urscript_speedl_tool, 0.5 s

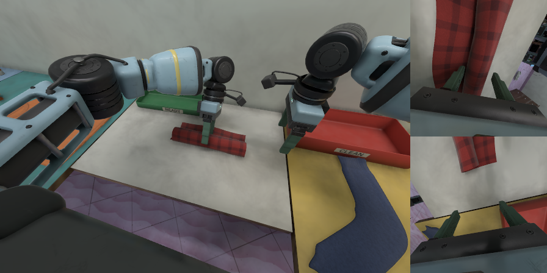R 214 302 269, -1 100 0, 28 0 96, 90. L 8 381 332, -14 88 -46, -25 -48 -84, 62. Base. Head 17 49. Camera 415, 0 75 66, 100 0 0

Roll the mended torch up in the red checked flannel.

speedl(in_tool([0.000, 0.000, 0.000, 0.00, 0.00, 0.00]), a=5) # right
rq_move(46) # right
speedl(in_tool([-0.004, 0.015, -0.008, 1.10, -0.01, -0.01]), a=5) # left
rq_move(112) # left
set_base([0.000, 0.000, 0.000])
set_head([0.00, 0.00])
